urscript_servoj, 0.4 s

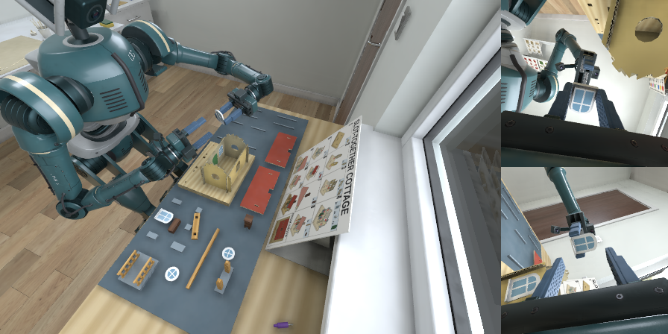R joints -1 16 -26 127 88 -31 29, 375 28 185, 41 88 26, -11 -23 97, 65. L joints 58 47 -56 93 142 -81 -78, 406 99 191, -41 -87 -26, 90 -43 0, 38. Torso joints 296. Base. Camera 707 -468 679, -20 62 -76, 93 37 5
servoj([-0.0238, 0.2826, -0.4566, 2.2154, 1.5274, -0.5356, 0.5095]) # right
rq_move(104) # right
servoj([1.0069, 0.8274, -0.9780, 1.6212, 2.4821, -1.4121, -1.3571]) # left
rq_move(167) # left
set_torso([0.296])
set_base([0.000, 0.000, 0.0000])

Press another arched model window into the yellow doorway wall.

servoj([0.0736, 0.1735, -0.5432, 2.1469, 1.3409, -0.5157, 0.6424]) # right
rq_move(180) # left
